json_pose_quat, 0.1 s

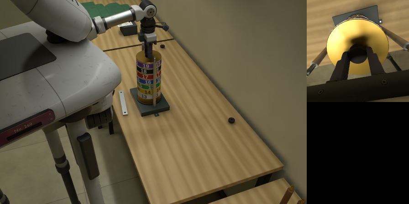R 690 257 308, 0 0 -100, -35 -94 0, 35. Base. Camera -82 -696 1034, 49 58 -65, 76 -64 0
{"arm": {"position": [0.690, 0.257, 0.308], "rotation": [0.000, 0.984, -0.178, 0.002], "gripper": 0.035}, "base": [0.000, 0.000, 0.000]}

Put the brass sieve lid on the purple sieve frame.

{"arm": {"gripper": 0.050}}
